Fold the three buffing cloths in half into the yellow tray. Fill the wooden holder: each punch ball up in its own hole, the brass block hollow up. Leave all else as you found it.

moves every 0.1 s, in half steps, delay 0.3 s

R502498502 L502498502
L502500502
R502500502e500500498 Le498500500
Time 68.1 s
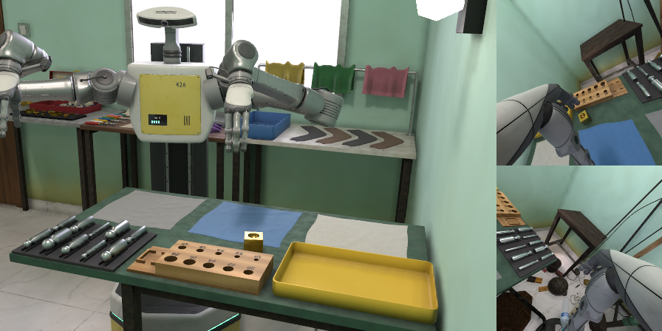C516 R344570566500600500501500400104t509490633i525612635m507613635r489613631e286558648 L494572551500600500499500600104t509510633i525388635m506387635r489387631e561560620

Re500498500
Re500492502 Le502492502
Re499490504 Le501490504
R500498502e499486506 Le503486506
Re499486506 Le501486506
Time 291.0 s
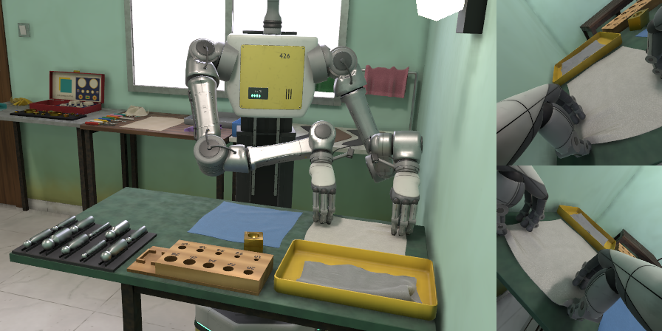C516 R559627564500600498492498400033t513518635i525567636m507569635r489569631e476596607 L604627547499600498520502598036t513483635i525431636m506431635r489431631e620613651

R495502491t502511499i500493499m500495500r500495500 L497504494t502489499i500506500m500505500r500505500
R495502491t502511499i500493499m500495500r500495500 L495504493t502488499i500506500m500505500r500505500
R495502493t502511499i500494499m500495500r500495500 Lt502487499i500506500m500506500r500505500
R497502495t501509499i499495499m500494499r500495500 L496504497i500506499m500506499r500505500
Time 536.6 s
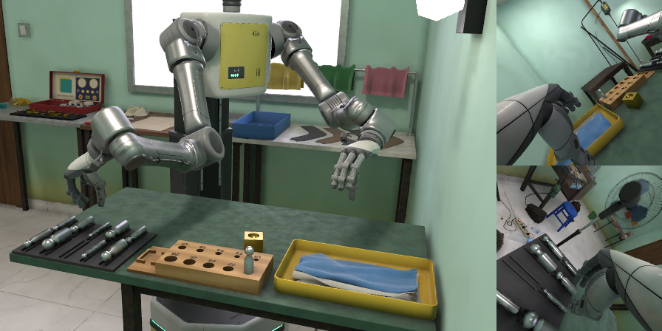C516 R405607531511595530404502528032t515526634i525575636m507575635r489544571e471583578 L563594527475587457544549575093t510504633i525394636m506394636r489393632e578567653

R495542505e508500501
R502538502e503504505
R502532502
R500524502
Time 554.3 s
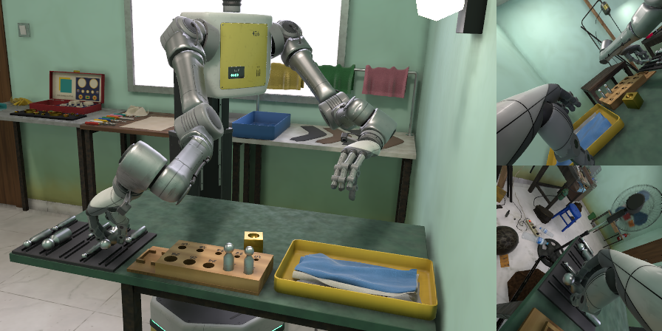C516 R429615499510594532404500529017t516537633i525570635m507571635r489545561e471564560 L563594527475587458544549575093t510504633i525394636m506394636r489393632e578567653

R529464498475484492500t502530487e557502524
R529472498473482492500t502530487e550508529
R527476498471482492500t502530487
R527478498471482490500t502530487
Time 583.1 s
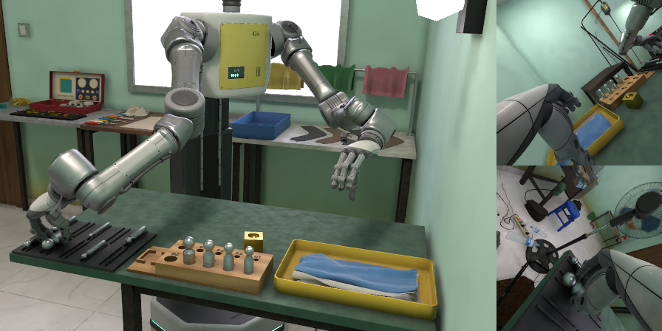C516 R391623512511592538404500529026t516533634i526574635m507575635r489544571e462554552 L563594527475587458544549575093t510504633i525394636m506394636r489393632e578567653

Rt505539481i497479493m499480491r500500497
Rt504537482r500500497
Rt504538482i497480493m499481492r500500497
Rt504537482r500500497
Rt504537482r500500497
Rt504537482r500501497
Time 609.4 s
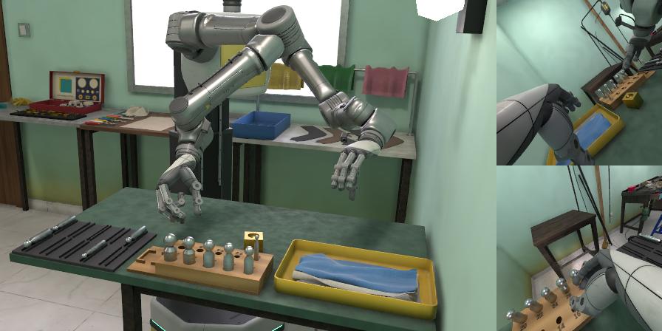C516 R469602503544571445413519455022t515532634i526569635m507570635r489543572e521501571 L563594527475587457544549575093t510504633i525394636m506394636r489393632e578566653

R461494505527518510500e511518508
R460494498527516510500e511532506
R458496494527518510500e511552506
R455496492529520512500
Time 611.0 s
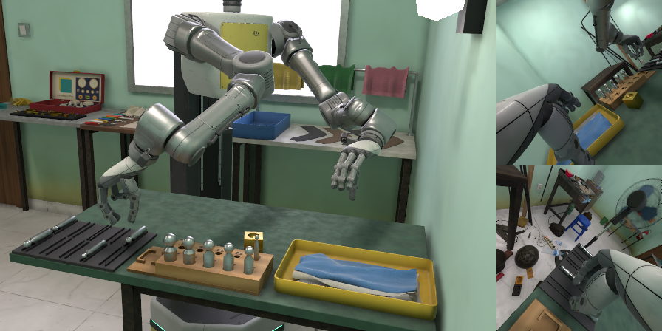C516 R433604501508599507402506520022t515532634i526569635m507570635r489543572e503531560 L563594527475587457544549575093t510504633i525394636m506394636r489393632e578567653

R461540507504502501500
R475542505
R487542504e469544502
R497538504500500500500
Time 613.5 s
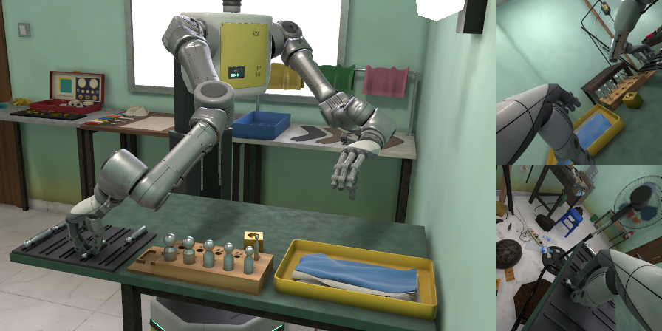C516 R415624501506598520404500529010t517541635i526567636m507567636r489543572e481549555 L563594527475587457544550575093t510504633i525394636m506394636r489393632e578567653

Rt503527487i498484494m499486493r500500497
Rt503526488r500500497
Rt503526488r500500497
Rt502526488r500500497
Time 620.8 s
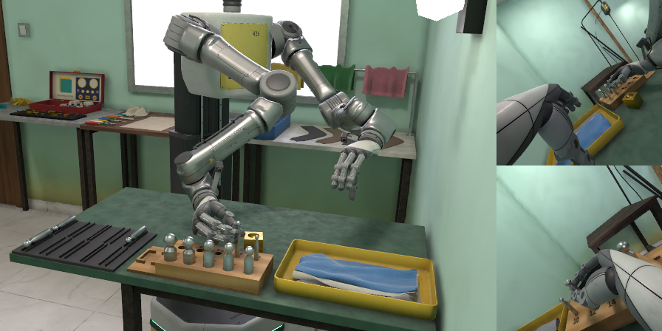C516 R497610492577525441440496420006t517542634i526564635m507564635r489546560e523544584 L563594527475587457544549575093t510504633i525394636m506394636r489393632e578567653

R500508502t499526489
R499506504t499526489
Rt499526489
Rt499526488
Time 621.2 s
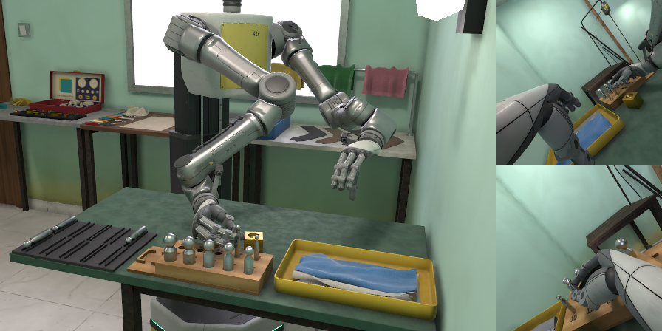C516 R497612492577525441440496420006t517542634i526564635m507564635r489546560e522546585 L563594527475587458544549575093t510504633i525394636m506394636r489393632e578567653

Rt499526488
Rt499526488
Rt499515495i499493498m499493497
Rt500501500i500499500m500499500
Rt500499500i500501500m500501500
hold
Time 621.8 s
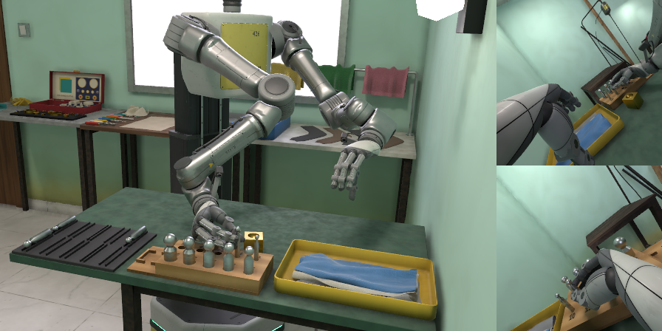C516 R497613492577525441440496420006t517542634i526564635m507564635r489546560e522547585 L563594527475587457544549575093t510504633i525394636m506394636r489393632e578567653

Rt500500499i500501500m500501500
Ri500501500m500501500
Rt499496500i500505500m500505500
Rt499491500i500507500m500507500r500498505
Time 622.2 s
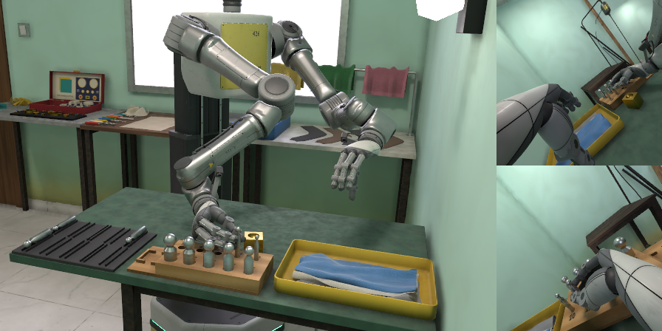C516 R497613492577525441440496420010t517540634i526566635m507566635r489546560e522547585 L563594527475587457544549575093t510504633i525394636m506394636r489393632e578567653

Rm500505500r500497507
Ri500502500m500501500r500498509
Ri500499500
Ri500498500r500500504
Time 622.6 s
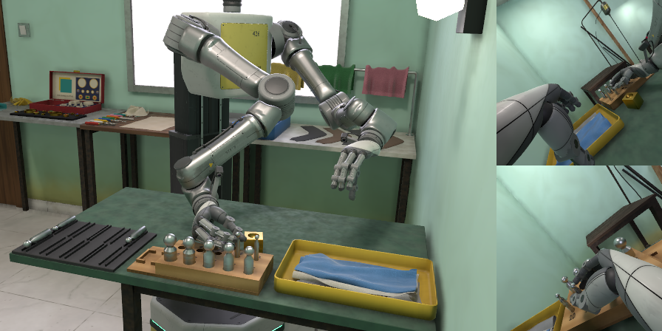C516 R497613492577525441440496420021t516534634i526572635m507571635r489545563e522547585 L563594527475587457544549575093t510504633i525394636m506394636r489393632e578567653

Ri500498500
hold
Rr500500501
hold
hold
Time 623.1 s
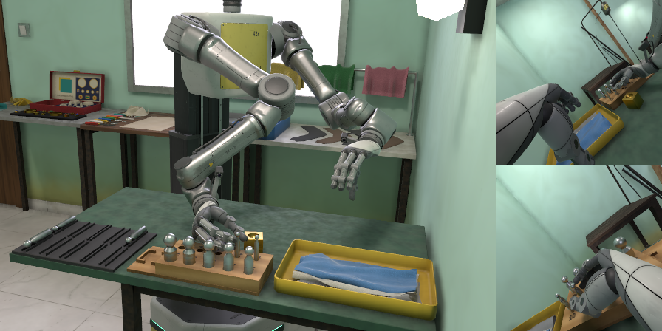C516 R497613492577525441440496420024t515531634i526571635m507571635r489543571e522547585 L563594527475587457544549575093t510504633i525394636m506394636r489393632e578567653

R493490509e501492496
R481482518502502500500e503488496
R470476526e506484499
R463474533504502503500
R449474533510506503500
R437476534514508504500e502480488
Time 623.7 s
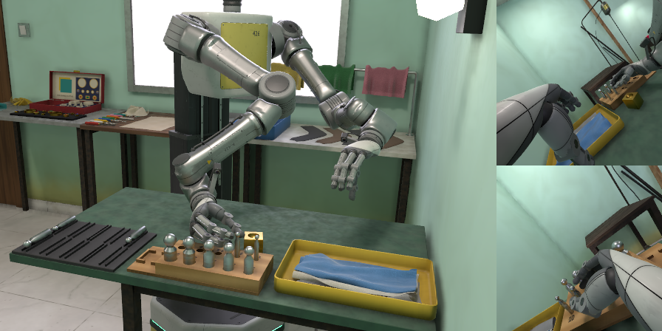C516 R495611494576525441439497420023t515531634i526570635m507571635r489543571e522545584 L563594527475587458544549575093t510504633i525394636m506394636r489393632e578566653

R425478534519512507500e499472480
R419478533525516508500e499462476
R423478530529518508500e500452474
R431482529531518510500e498446471
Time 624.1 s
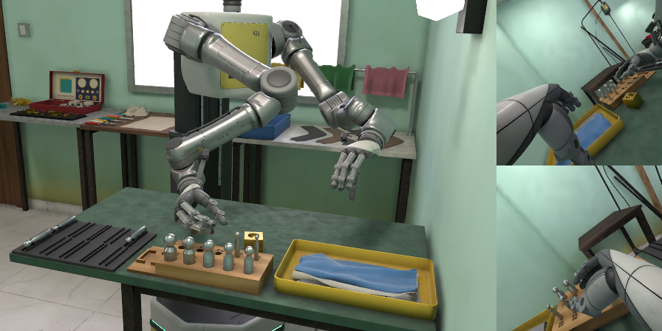C516 R484607501573532439436501423023t515531634i526570635m507571635r489543571e523542584 L563594527475587458544550575093t510504633i525394636m506394636r489393632e577566653

R438484524533518511500
R442484522533520511500
R445486519533520511500
R447488519531520510500
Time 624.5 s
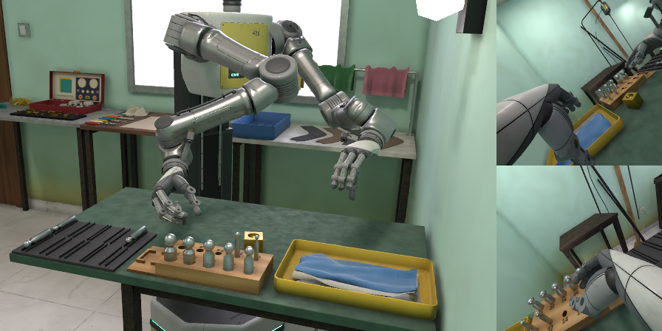C516 R470604506564546439428510432023t515531634i526570635m507571635r489543571e523534579 L563594527475587457544549575093t510504633i525394636m506394636r489393632e577566653

R449488517531518510500
R449490517533518511500
R449490517533520511500e482436473
R447492517533520511500e485452480
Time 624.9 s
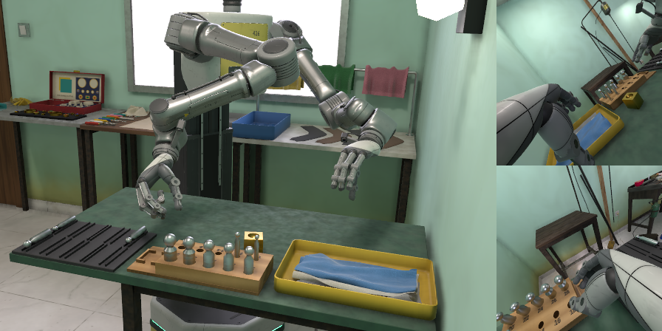C516 R457602511551565443417520448023t515531634i526570635m507571635r489543571e521522573 L563594527475587457544549575093t510504633i525394636m506394636r489393632e577566653

R447490517533518513500e490470488
R445492519533518513500e488480488
R441494518533520511500e488490486
R439498520533520511500e484504486
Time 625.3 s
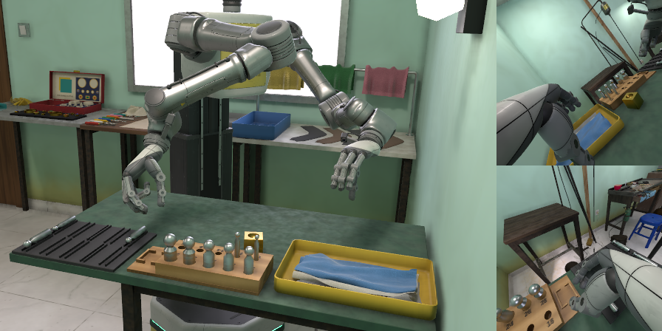C516 R446602515539579454410524465023t515531634i526570635m507571635r489543571e518511568 L563594527475587457544549575093t510504633i525394636m506394636r489393632e578567653

R441496518533518513500e486510488
R443498518531518512500e487524490
R447500517531520510500e491544495
R447502517531520510500e492564499
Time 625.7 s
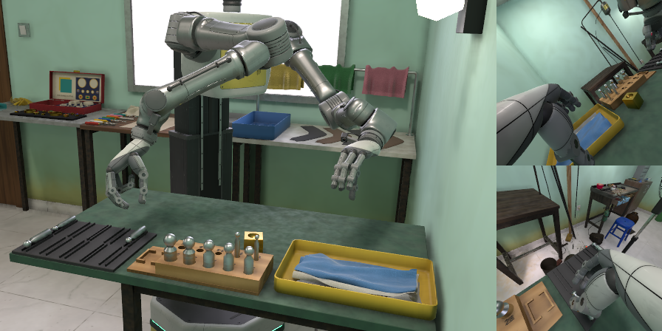C516 R434601519529591469405524483023t515531634i526570635m507571635r489543571e515509565 L563594527475587457544549575093t510504633i525394636m506394636r489393632e578566653

R447502515533520513500
R445504517533518513500
R443506518531518510500
R438506522529518510500
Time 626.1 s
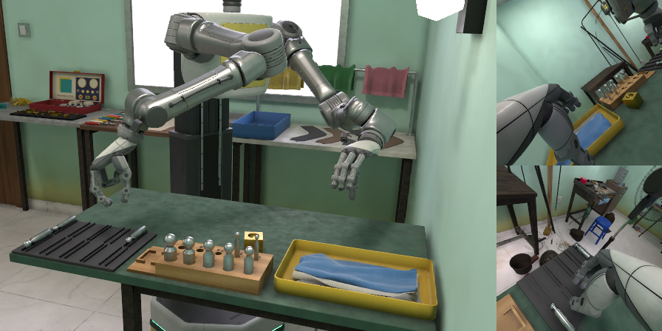C516 R422602523519597486402519501023t515531634i526570635m507571635r489543571e512516563 L563594527475587457544549575093t510504633i525394636m506394636r489393632e578567653

R432510523529518510500
R426512524527516510500
R423516528523514507500e439546477
R425518528516510504500e438540479
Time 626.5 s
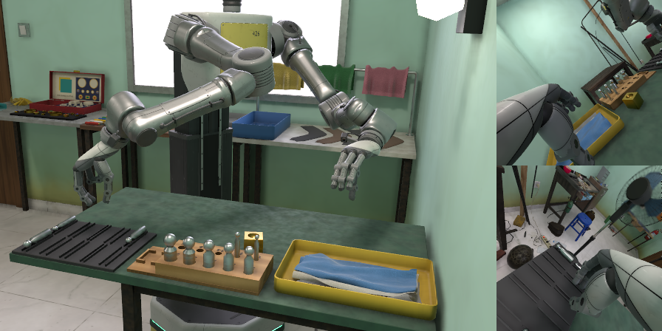C516 R410603527511599506402510517023t515531634i526570635m507571635r489543571e505527560 L563594527475587457544549575093t510504633i525394636m506394636r489393632e578567653

R432524527510506503500e444536484
R438528524506504503500
R451534521504504503500e458548500
R463538517504502503500e466558509
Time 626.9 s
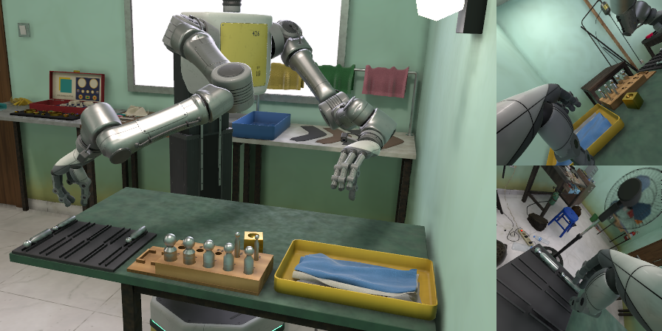C516 R395607533508598520404502527023t515531634i526570635m507571635r489543571e493537555 L563594527475587457544549575093t510504633i525394636m506394636r489393632e578567653

R481542509e478552513
R493540505e488540514
R502536502498500500500e492538517
R502530502e493540519
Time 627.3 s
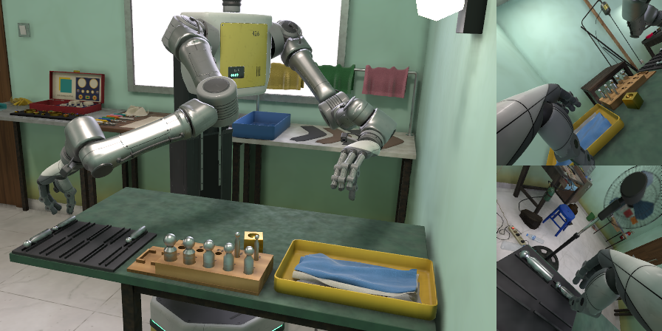C516 R385615536507597524404500529023t515531634i526570635m507571635r489543571e483546555 L563594527475587457544549575093t510504633i525394636m506394636r489393632e578567653

R499524504e492534515
R499518504
hold
R502502502
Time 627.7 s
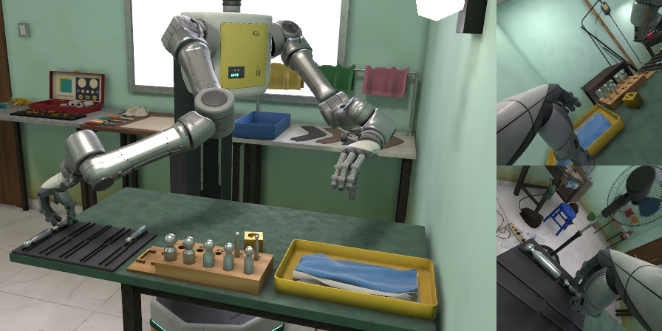C516 R385623536507597523404500529023t515531634i526570635m507571635r489543571e481554558 L563594527475587457544549575093t510504633i525394636m506394636r489393632e578566653

hold
hold
Rt500502500i500497500m500497500
Rt501504500i500496500m500495500
Ri500496500
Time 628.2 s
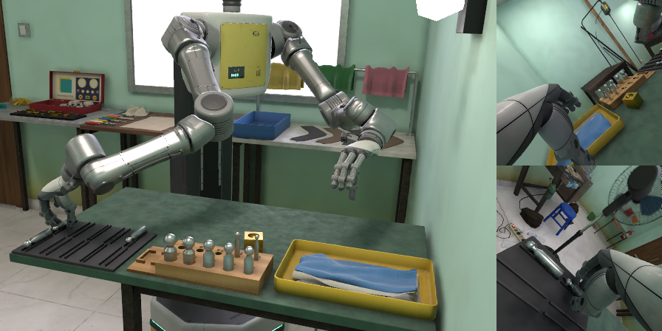C516 R385624536506597523404499529023t515531634i526571635m507571635r489543571e481556559 L563594527475587457544550575093t510504633i525394636m506394636r489393632e578566653

Rt501503500i500495500m500495500
Rt500503500i500495500m500500499
Ri500495500m500501500
Rt500503501i500499500m500501500
Rt500503500
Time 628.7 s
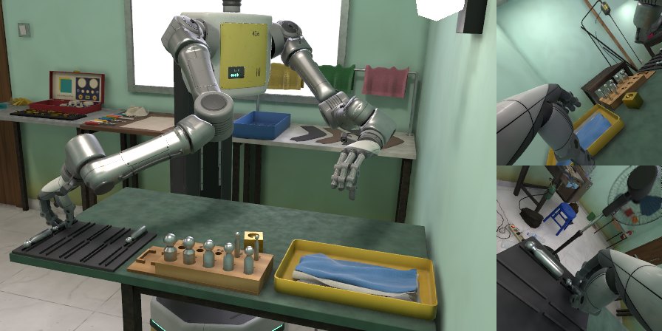C516 R385624536506597523404499529016t516535634i526567635m507567636r489543571e481557559 L563594527475587457544549575093t510504633i525394636m506394636r489393632e578566653

Rt501504500
R502502502t501505500
Rt500506499i499495499m500497499
Rt501516494i498489497m499491497r500500497
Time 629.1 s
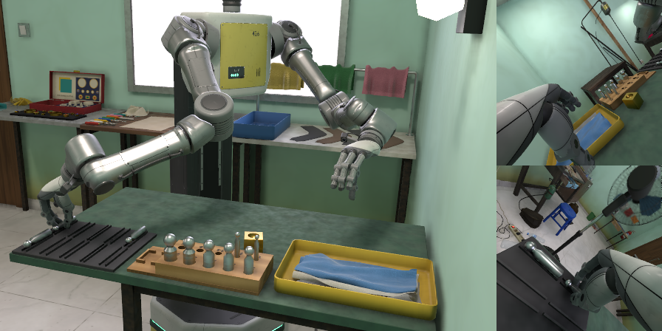C516 R385624536506597523404499529013t516538635i526566636m507567635r489543571e481557559 L563594527475587457544549575093t510504633i525394636m506394636r489393632e578566653

Rt503527488i497484494m499486494
Rt503529486i497483493m499486493r500500497
Rt503529486i498482493m500486493r500500497
Rt503529487r500500497
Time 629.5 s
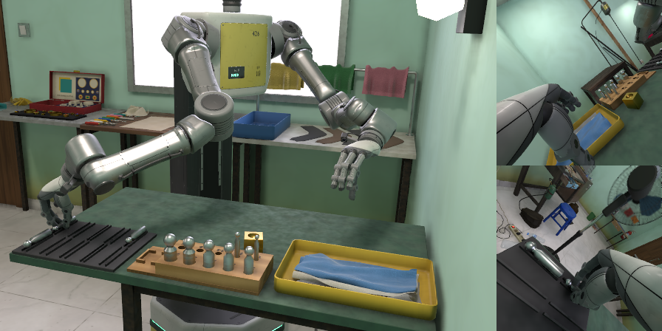C516 R385624536506597523404499529010t517540635i525566636m507566635r489543571e481557559 L563594527475587457544549575093t510504633i525394636m506394636r489393632e578566653

Rt503529487r500500497
Rt503529487r500501497
Rt503529486m498487494r500501497
R502496500t503529486r500501497
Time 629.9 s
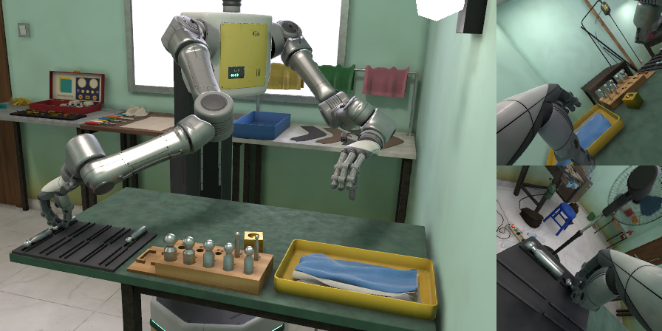C516 R385624536506597523404499529007t517541634i526565635m507565635r489543567e481557559 L563594527475587457544550575093t510504633i525394636m506394636r489393632e578566653

R502486500t503529486r500501497
R502474502t503529487
R502462502t502526489i496485495m500488495r500501498
R506452501t501520492i497488496m500491496r500501499
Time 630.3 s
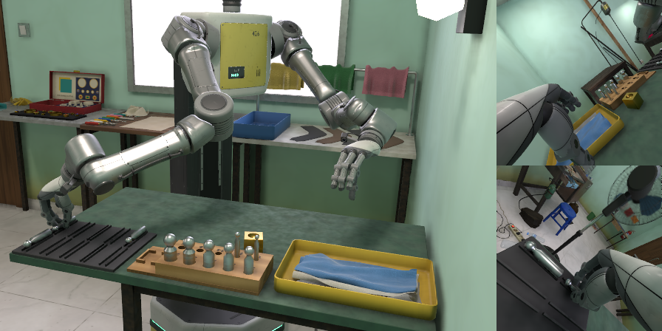C516 R385624536507597523404500529007t517541634i527565635m507565635r489545563e481556559 L563594527475587457544549575093t510504633i525394636m506394636r489393632e578566653

R512444500496498497500t502522491i497487495m500490496
R525444495490494497500t502525489i497485494m499489495e533456493
R536450491482488496500t503528488i497484494m499487495e545448496
R546458488479486493500t503529487i497483494m499486494e552448501
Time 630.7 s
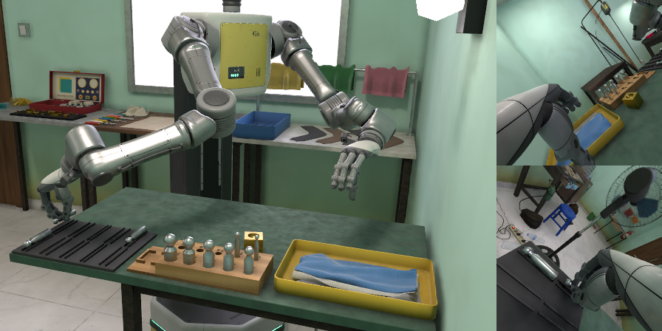C516 R386618536507597523404500529008t517541634i526565636m507565635r489546560e483553558 L563594527475587458544549575093t510504633i525394636m506394636r489393632e578567653

R550466487475484492500t503529486m499487494e552448505
R553470485473484492500t503529487
R553474485471482490500t503529487
R553478485471482490500t503529487
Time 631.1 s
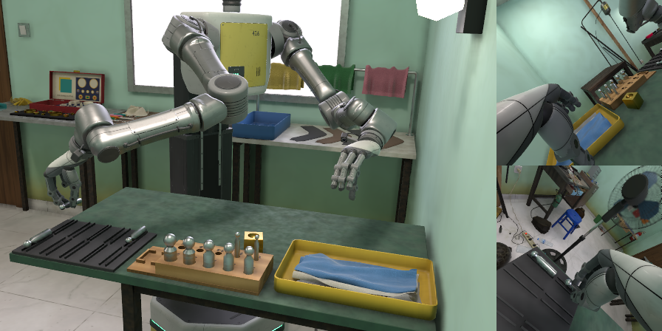C516 R392608534509599513403506522007t517541634i526564636m507565635r489546560e491543557 L563594527475587458544549575093t510504633i525394636m506394636r489393632e578566653

R553482485471482490500t503530486
R553484485471482490500t503530486
R553486485471482490500t503529486
R553488485471482490500t503529487
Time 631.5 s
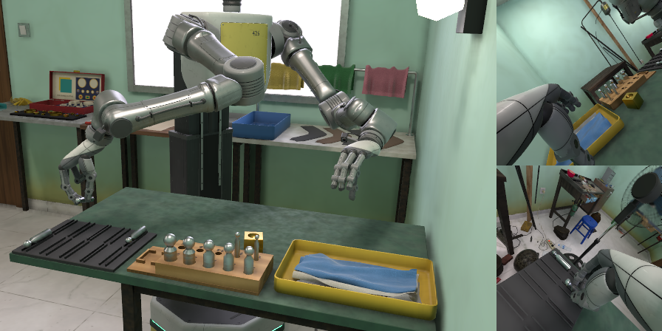C516 R403603529515599495401515507007t517541634i526564636m507565635r489546560e501532558 L563594527475587458544549575093t510504633i525394636m506394636r489393632e578566653

R553490485471482490500t503529487
R553490483471482490500t503529487
R555494483471482490500t503529487
R555496483471482490500t503529487i496483493
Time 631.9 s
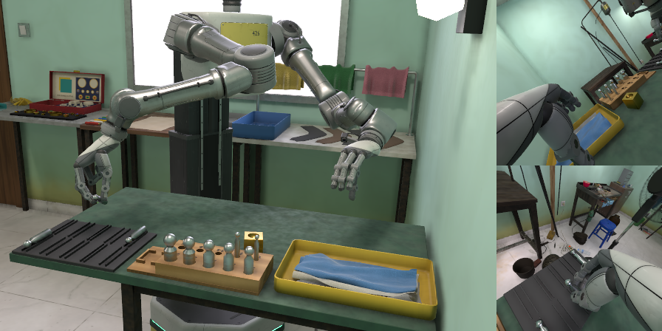C516 R415601525523595477403521491007t517541634i526564636m507565635r489546560e507525561 L563594527475587458544549575093t510504633i525394636m506394636r489393632e578566653

R555500483471482490500t503529487
R555500481471482490500t502529487
R555502481471482490500t502529487
R555500481469482490500t502529487e516530527
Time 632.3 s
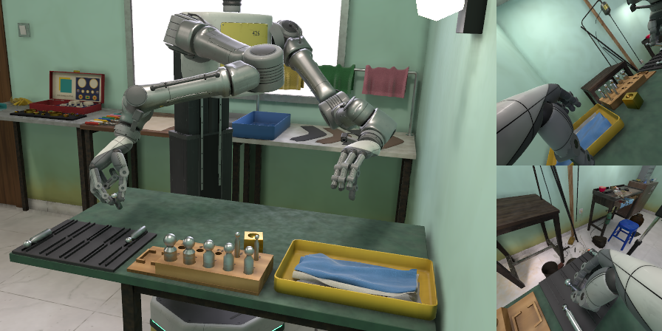C516 R426600520533587462406524474007t517541634i526564636m507565635r489546560e512526565 L563594527475587458544549575093t510504633i525394636m506394636r489393632e578566653

R553502483469482490500t502529487
R553502481471482490500t502529487
R555504481471480488500t502529487
R557504480471480488500t502529487
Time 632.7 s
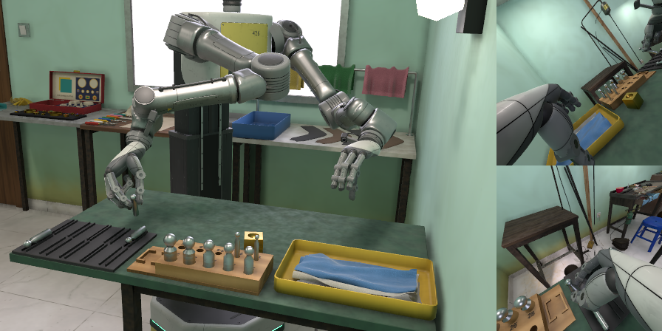C516 R438600515543575450412522457007t517541634i525564636m507565635r489546560e517532571 L563594527475587458544549575093t510504633i525394636m506394636r489393632e578566653

R557504480469482488500t502529487
R562504478469482490500t502529487e508534529
R566504477469482490500t502529487e508530529
R570504476471482488500t502529487e505518519
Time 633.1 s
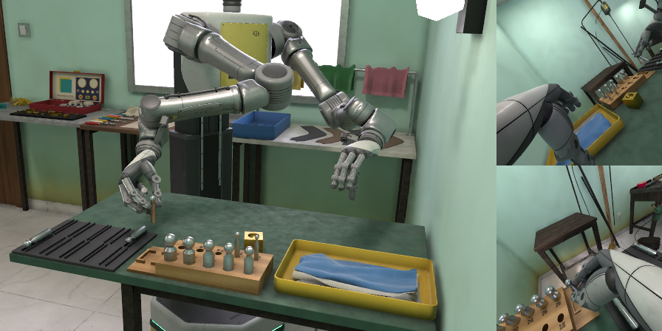C516 R450600509555561443420517442007t517541634i525564636m507565635r489546560e519539577 L563594527475587458544549575093t510504633i525394636m506394636r489393632e578566653

R572506476473484488500t502529487e505502507
R572504476475484490500t501529487e503502505
R570506477479486493500t501529487i498483493e505504509
R563508481483488494500t501529487e503502506
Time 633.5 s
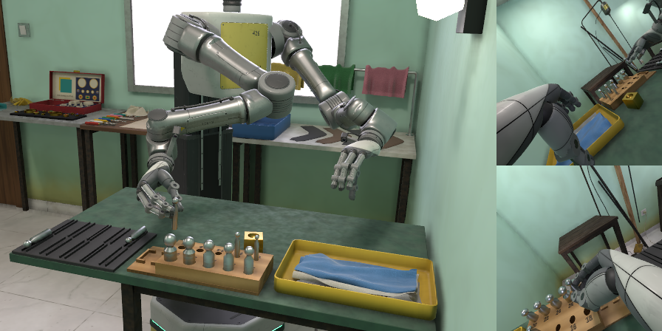C516 R463600504566545440430509430007t517541634i525564636m507564635r489546560e521545582 L563594527475587457544549575093t510504633i525394636m506394636r489393632e578566653

R557510484487492494500t501529487e500496498
R546512488491494495500t501529486e499496496
R536516491494496497500t501529486e498504500
R525518493496498499500t501529487e496510501
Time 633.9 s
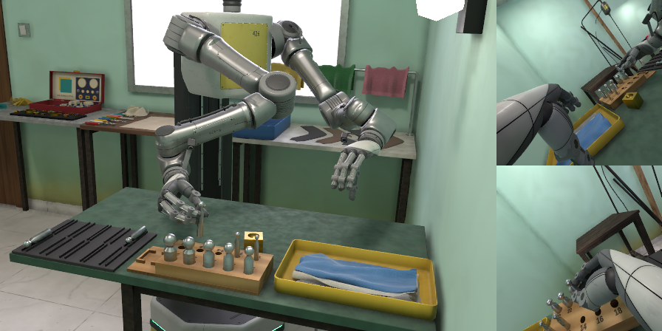C516 R478601498574532441437500422007t517541634i525564636m507565635r489546560e522545584 L563594527475587457544549575093t510504633i525394636m506394636r489393632e578566653

R514520500t501529487e496512501
R506514503t501529487m499488495
Rt501529487
Rt501529487
